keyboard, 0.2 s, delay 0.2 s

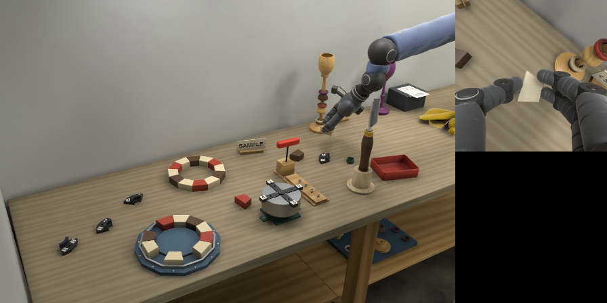R 368 812 1626, -42 82 39, 48 -16 86, 23, tips 0 -24 176, 15 18 176, -15 25 178. Base. Camera 1717, 0 49 87, 100 0 0

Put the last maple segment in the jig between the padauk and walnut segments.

> a33 r15 s6 e6 x15
